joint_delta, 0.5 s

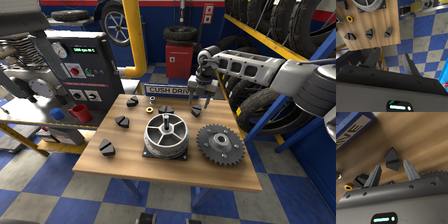R joints 88 15 -94 62 -90 85 -116, 553 -83 59, 0 0 -100, -28 -96 0, 60. L joints 153 64 -114 121 -51 106 -55, 290 263 312, 0 0 -100, -93 36 0, 60. Torso joints 402. Base. Head 6 45. Camera 121 9 427, 70 8 -71, 11 -99 0

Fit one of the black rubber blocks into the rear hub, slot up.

R476498491494488476499500 E499500
